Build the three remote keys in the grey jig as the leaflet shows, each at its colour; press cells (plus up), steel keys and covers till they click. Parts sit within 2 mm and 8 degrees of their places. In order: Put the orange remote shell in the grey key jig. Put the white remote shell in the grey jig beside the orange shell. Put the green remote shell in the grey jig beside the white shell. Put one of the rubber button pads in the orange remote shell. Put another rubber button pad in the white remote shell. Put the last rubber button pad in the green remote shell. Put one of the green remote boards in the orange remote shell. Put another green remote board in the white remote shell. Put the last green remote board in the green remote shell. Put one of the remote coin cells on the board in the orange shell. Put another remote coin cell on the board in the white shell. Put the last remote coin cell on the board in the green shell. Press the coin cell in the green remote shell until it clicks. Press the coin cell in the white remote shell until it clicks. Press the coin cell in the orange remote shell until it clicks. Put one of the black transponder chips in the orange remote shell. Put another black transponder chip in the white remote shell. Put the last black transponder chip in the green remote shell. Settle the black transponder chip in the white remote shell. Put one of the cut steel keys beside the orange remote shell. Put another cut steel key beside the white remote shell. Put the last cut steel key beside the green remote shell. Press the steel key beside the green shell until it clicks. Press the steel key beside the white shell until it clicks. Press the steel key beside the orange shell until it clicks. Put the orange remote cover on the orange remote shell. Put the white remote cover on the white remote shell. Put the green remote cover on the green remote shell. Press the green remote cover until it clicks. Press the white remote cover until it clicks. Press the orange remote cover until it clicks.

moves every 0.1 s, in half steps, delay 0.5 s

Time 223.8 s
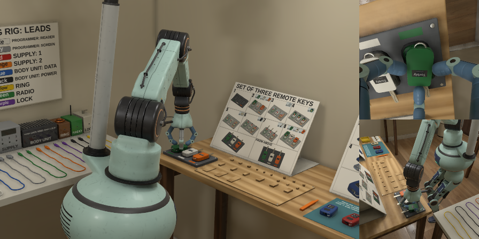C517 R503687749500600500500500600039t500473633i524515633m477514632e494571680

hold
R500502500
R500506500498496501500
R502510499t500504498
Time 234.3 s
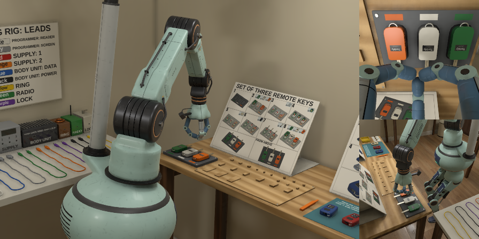C517 R520674737500600500478500598005t500487632i508504631m491503632e502558670

R496482501t500501500m501500500
R494482502i499500500
R494484502t500501500m501500500
R493484501
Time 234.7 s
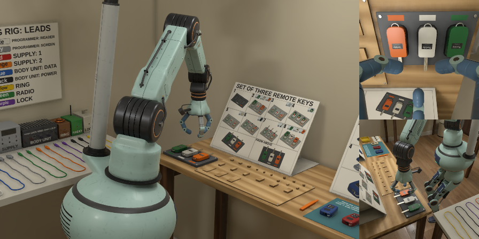C517 R519670737500600500478500598050t500467633i529516633m471516633e501556669

R493484501
R491484502
R490486503
R488490502
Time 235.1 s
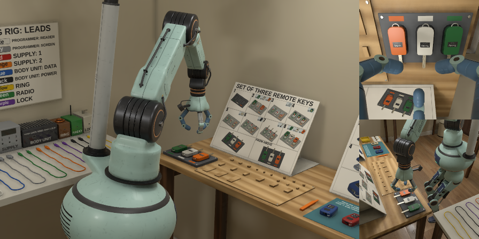C517 R518665738500600500478500598050t500467633i529516633m471516633e500554668

R488496502
R491500502
hold
hold
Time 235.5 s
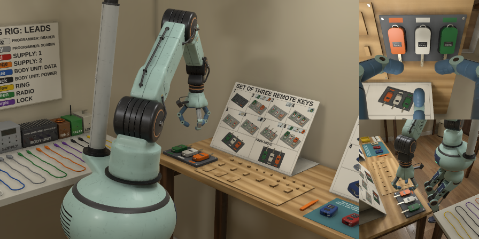C517 R517662738500600500478500598049t500468633i528516633m472516633e499552667

hold
hold
hold
hold
